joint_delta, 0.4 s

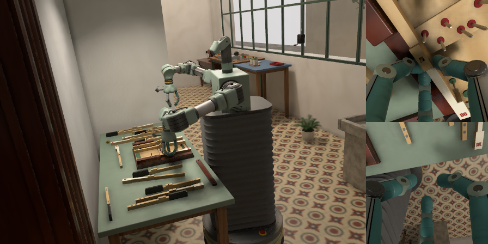R joints 111 69 -98 126 -116 116 -40, 370 -331 221, 0 0 -100, -53 -85 0, 32, tips 0 -24 147, 20 12 147, -21 12 146. L joints 82 33 -98 118 -135 97 -23, 426 114 43, 6 -2 -100, 17 -99 3, 6, tips 0 16 145, 5 -7 143, -5 -7 142. Torso joints 350. Base. Camera 395 1760 771, -4 -95 -31, -99 8 -12

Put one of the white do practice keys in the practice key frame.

R500500500500500500500501t500500500i500500500m500500500 L500500500500499499500494t500501500i501500500m499500500 B500500500
